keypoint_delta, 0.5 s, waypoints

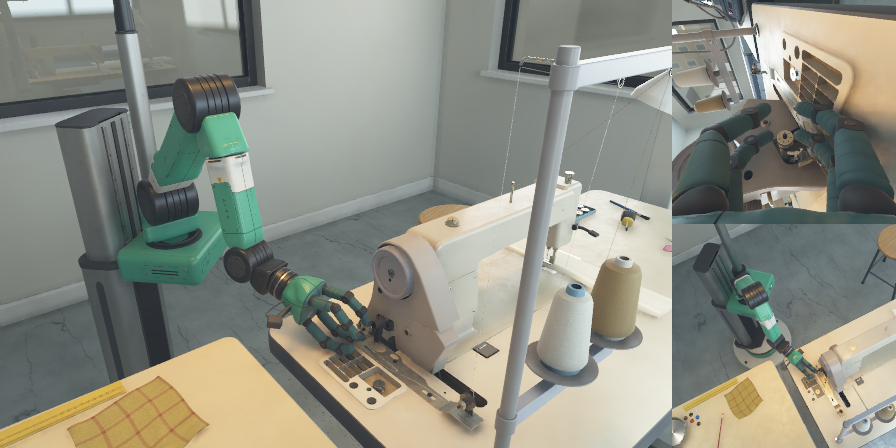R 28 558 743, 80 33 -50, -21 94 28, 26, tips 18 -21 146, 18 21 147, -18 21 146, -18 -21 146. Camera 601, 0 42 91, 100 1 0

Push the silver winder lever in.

R476491534501497499500505502t500500500i500500500m500500500r500499500
